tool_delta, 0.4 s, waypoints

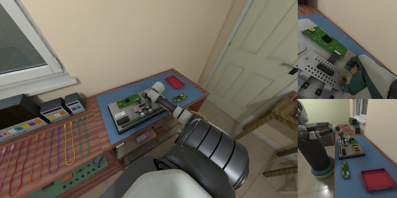R -5 618 580, 0 100 0, -51 0 86, 46, tips 13 14 124, 24 75 125, 7 75 125, -10 40 66, -21 39 59. Base. Head -46 46. Camera 713, 0 72 69, 100 0 0

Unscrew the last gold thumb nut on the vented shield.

R500492500500500500492t503509500i500500500r500500500l501500500 B500500500
